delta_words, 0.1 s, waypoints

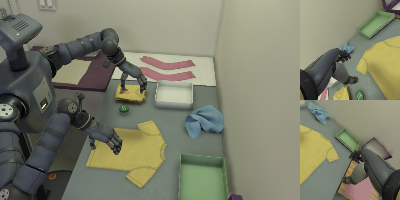R -159 796 760, 0 100 0, 100 0 -1, 71, tips 15 4 124, 21 89 126, 4 90 125, -12 90 122, -28 94 107. L -73 781 1114, 0 100 0, -98 0 21, 70, tips 15 -4 124, 21 -89 126, 4 -90 125, -12 -90 122, -28 -95 107. Base. Camera 1042, 1 60 80, 100 -1 0

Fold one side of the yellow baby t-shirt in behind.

R left 8 down 12 away 54 ccw 6 close 28t500515500i500485500m500484500r500483500l500481502 L right 9 down 15 away 7 cw 5 close 28t500485500i500515500m500516500r500516500l501520502 B500500500
